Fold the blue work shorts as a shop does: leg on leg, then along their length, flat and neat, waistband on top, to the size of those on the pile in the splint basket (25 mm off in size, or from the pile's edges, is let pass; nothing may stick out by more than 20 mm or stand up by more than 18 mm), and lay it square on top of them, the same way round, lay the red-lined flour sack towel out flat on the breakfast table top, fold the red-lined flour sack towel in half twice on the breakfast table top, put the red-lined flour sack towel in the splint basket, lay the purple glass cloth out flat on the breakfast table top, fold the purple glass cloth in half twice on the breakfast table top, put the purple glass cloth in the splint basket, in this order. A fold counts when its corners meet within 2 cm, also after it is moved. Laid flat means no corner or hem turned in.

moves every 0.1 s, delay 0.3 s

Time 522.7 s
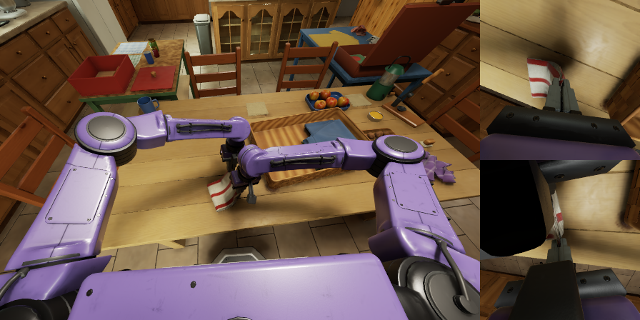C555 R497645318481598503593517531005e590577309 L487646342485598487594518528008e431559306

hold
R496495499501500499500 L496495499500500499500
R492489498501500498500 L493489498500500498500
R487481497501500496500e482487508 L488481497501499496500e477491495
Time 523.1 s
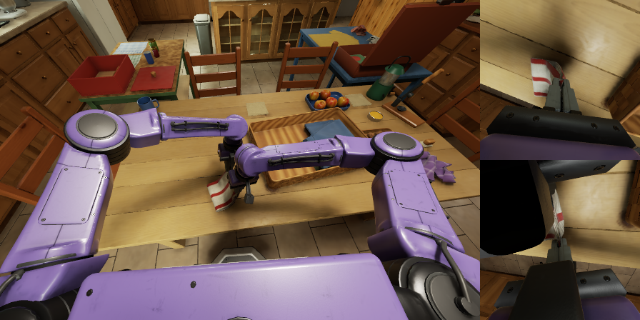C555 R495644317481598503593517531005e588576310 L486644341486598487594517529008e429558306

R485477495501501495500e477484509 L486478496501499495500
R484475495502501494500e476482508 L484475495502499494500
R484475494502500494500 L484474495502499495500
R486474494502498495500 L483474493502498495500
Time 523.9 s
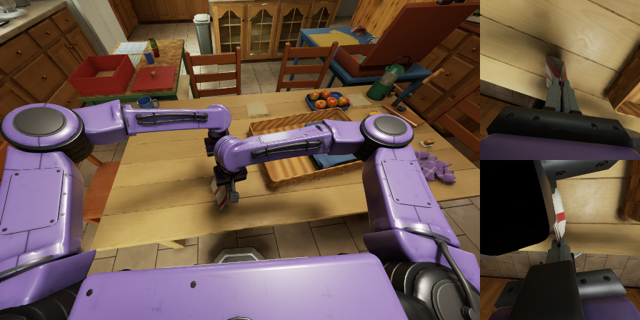C555 R487631315490599506594507532005e577566314 L478631338496599490595507531008e414551301

R491476490501493496500 L484476487501492497500
R490477490501492497500 L484476486500492498500
R490477491501491498500 L483477486500491499500e478490481
R491477491501489499500 L482478486500489499500
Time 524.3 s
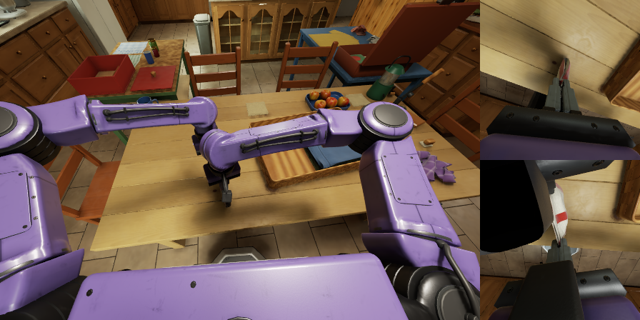C555 R483622312495600507592502539005e570559314 L472622335502600492592502539008e405546295

R491477492500489500500 L482478487500488500500
R491478493500488500500e493493499 L482478487500488500500
R490478492500488500500e491493499 L482478486499488500500
R489480492500488500500e489494499 L481480485499488500500
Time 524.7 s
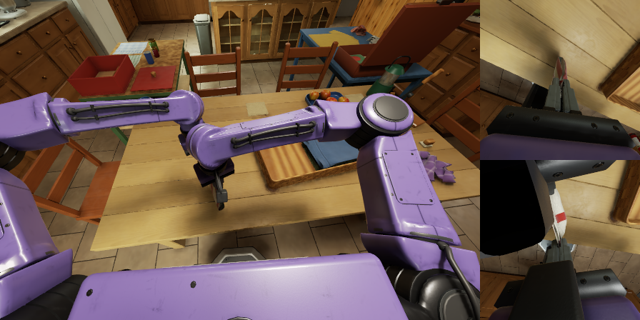C555 R480614308496600508587500549005e566554314 L466614330504600493587500549008e397542289

R488481491500489500500e489494499 L480481485499489500500
R490486493500491500500 L483485487500491501500
R493489494500493500500 L487490490500494501500
R497495497 L494495494
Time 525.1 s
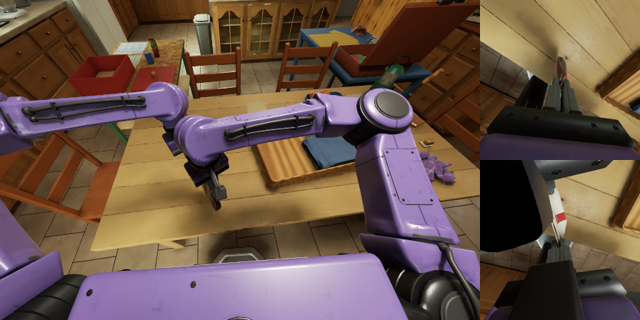C555 R476607306495600507579500561005e563551314 L460607325506600493579499561008e390539281

L498498498499498500500
hold
R500500500
hold
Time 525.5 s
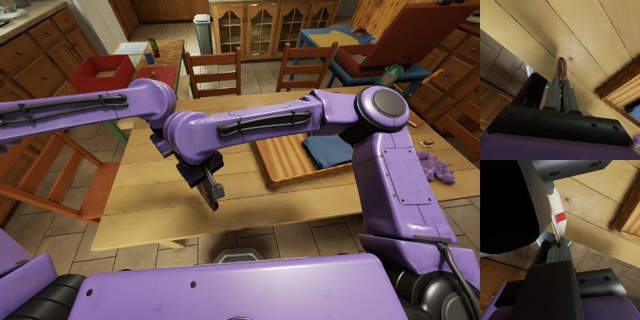C555 R474603304494600507575500567005e560550313 L456603322506600494575500567007e386537275

hold
hold
B500500497
B500500489
B500500475
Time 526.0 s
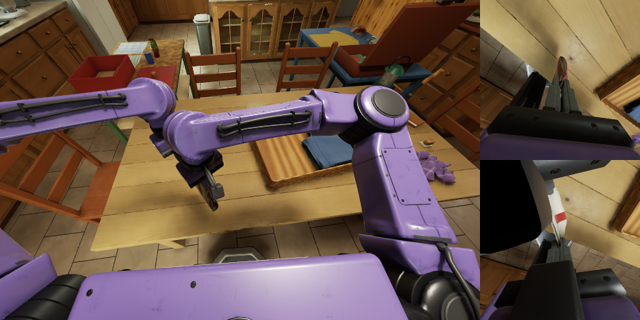C555 R474603304494600506575500567005e560550313 L456603322506600493574500567007e386537275

L501500500 B500500460
L502500501 B500500447
R503500501 L503500501500501501500 B500500437
B500500428
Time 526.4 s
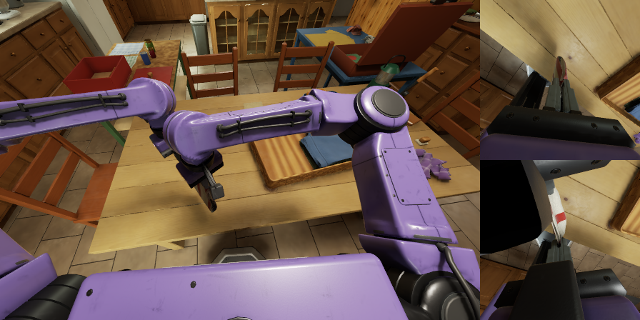C555 R474603304495600506575500567005e560550313 L456603322506600493574500567007e387537275

B500500422
B500500418
B500500418
B500500419
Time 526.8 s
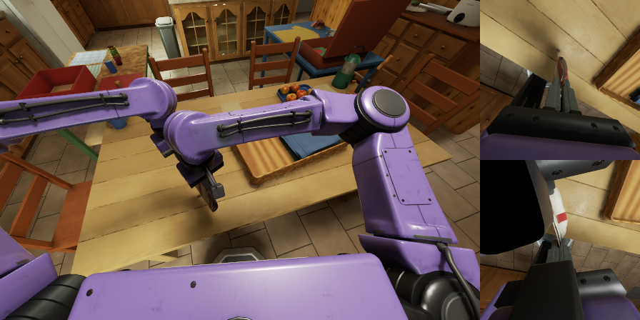C555 R474603304494600506574500567005e560550313 L456604322506600493574500567007e387537275

B500500424
B500500431
B500500441
B500500453
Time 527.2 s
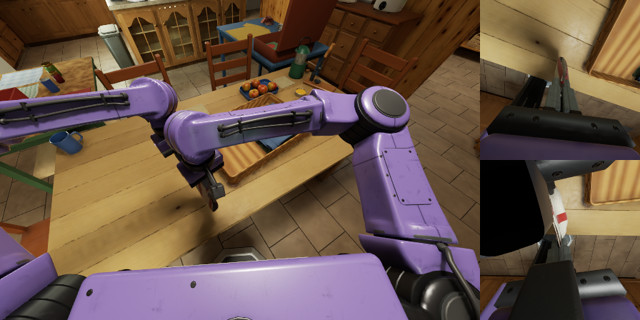C555 R474603304494600506574500567005e560550313 L456604322505600493575501567007e387537275

B500500466
R499499499 B500500481
L498500499 B503500494
R498500499 B513500505
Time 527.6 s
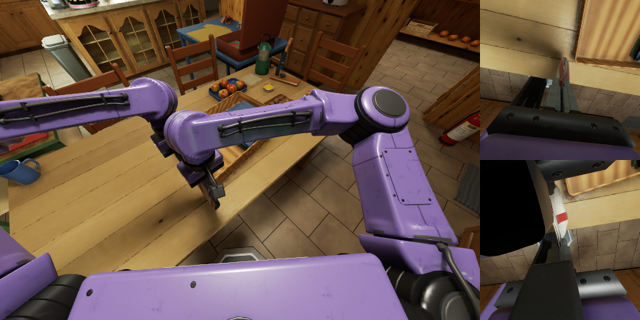C555 R474603304494600506574500567005e561550312 L456604322505600493575501567007e387537277

B529500513
L499501503500499499500 B544501519
B555501524
L499502505 B561501525
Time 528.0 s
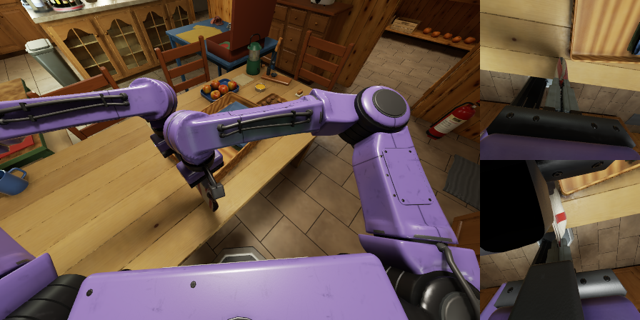C555 R474603304494600507574500567005e560550314 L456603322505600494575500567007e386537277

R499500501 B562501525
B557501524
B546501520
L500499498 B532501513
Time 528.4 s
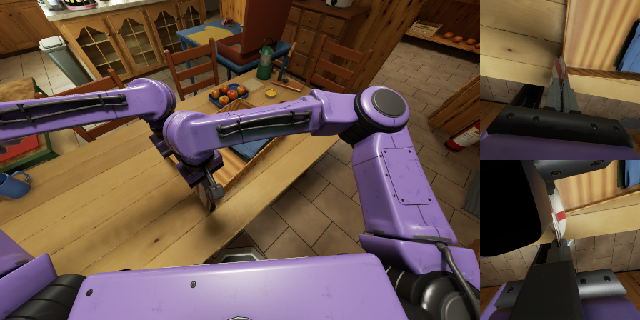C555 R474604304494600506574500567005e560550313 L456604321506600494574500567007e386537274

R501499497 B515500506
hold
hold
hold
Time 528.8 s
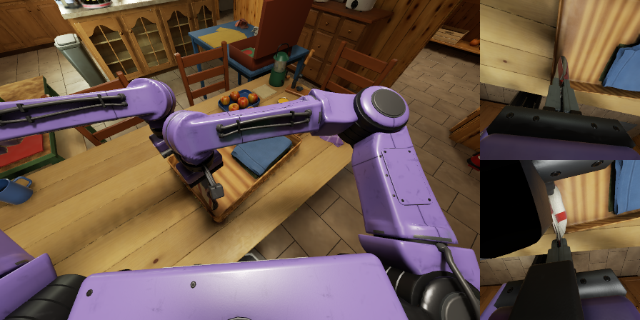C556 R474604303494600506574500567005e560550312 L456604321506600493574500567007e386537273

hold
hold
hold
hold
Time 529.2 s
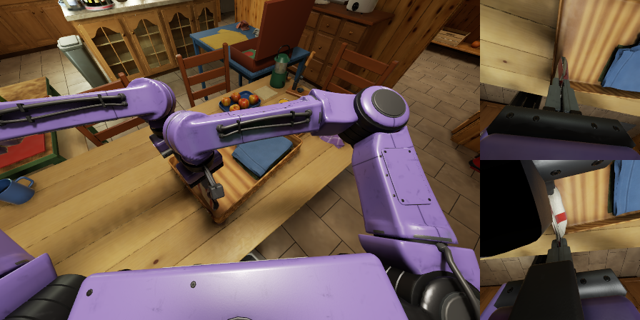C555 R474603304494600507574500567005e560550314 L456603322506600494574500567007e386537276

hold
hold
hold
hold
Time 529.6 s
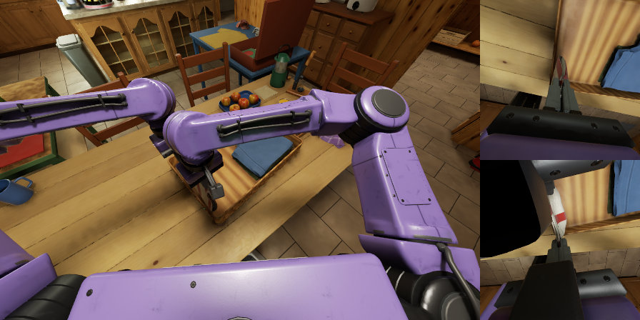C555 R474603304494600506574500567005e560550313 L456604322506600494574500567007e386537275

hold
hold
hold
hold
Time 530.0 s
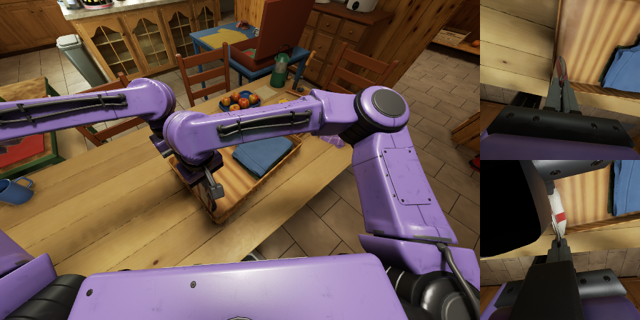C555 R474603304494600506574500567005e560550313 L456604322506600494574500567007e386537275

hold
R500506499 L500506499
R499513498 L499513499
R499522498 L499522498
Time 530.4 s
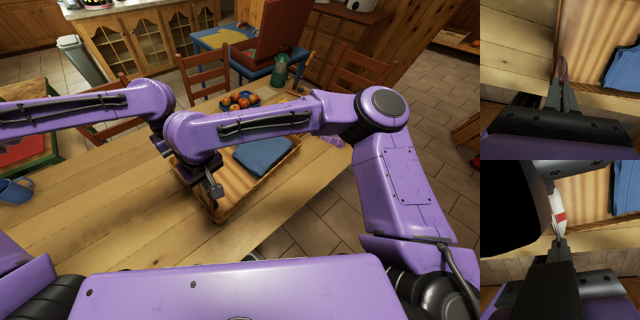C555 R474603304494600506574500567005e560550313 L456603322506600494574500567007e386537275

R499527498e498517504 L498527499
R499530498e499521505 L498530499
R500530498 L499530499500501500500
R500530499500500501500 L500530499500501501500
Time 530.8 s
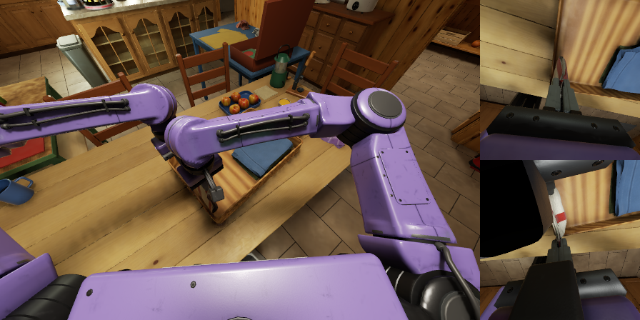C555 R474607304494600507574500567005e559551314 L455607321506600494574500567007e386538276

R501530500499500502500 L501530500499501502500
R504530502498500503500e510525503 L503529502498500503500e510510516
R507528506496500504500 L507528506497500504500e516509521
R510527509495499505500 L510527508496501505500e521508524
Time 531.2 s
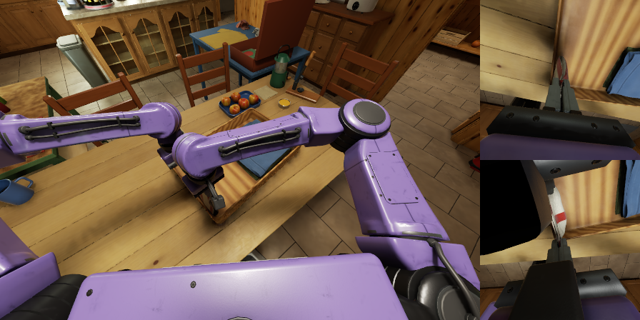C555 R473618303494600506574500567005e559558315 L455618321506600493575500567007e385542278

R512525510495499505500 L512525511496501506500e526507526
R514524511496499505500 L513523512496501505500
R515522512496500505500 L514522512497500505500
R515521513496500504500 L515521513497500505500
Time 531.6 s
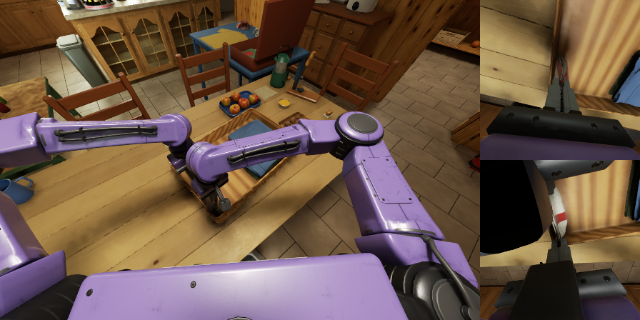C555 R475628305490599502574506567005e564567316 L457628322501599490575506566007e390545285

R516520514495500504500 L516520514497500505500
R516520514495500504500 L516520514497500505500
R517520515496500504500e521519492 L516519514498501504500
R517520515497500503500e518518492 L516520514498501504500
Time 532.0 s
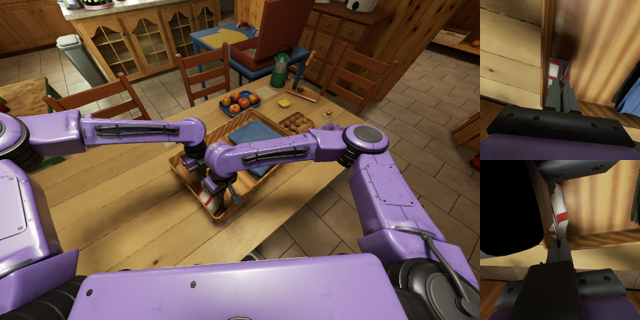C555 R480636309484599497573514567005e572575315 L462636327495599485575514565007e400548293

R516520514e516517492 L516520515
R516521514498500501500 L516521515500500502500
R516521514498500501500 L516521515
R517521515 L516521514500500502500
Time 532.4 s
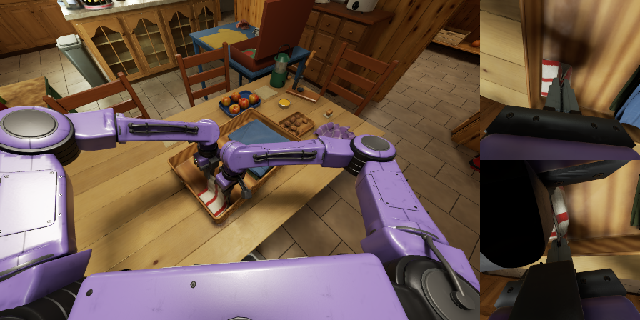C555 R486643314480598492572520566005e580582312 L467643332489598481574521564007e411552300

R517520514498500500500 L517521514
R517521515 L517520515501500501500
R517521515500500499500e508510494 L517520515502500499500
R517521515502500498500e507510494 L517520516503500498500
